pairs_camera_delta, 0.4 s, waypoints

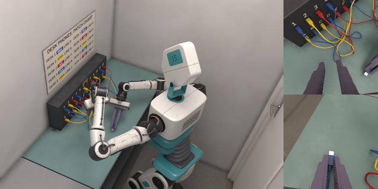R -179 200 1915, -25 97 -3, -96 -25 10, 13. L -297 102 1738, -33 43 84, 82 -31 49, 28. Camera 1472, 12 -74 -66

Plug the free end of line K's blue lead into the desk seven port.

R: position x=-29 y=-79 z=+0 rotation rx=-2.4 ry=+17.5 rz=+15.6 grip=-13 | L: position x=+0 y=+0 z=+0
